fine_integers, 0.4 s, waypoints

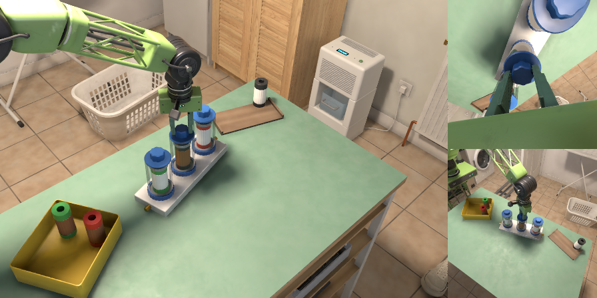R 1005 -45 178, 0 0 -100, -90 44 0, 37. Base. Camera 520 -896 1054, 43 58 -69, 82 -58 3
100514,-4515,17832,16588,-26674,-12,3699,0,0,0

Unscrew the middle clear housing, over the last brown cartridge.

100522,-4543,17846,24159,-20072,-9,2728,1,-62,-1
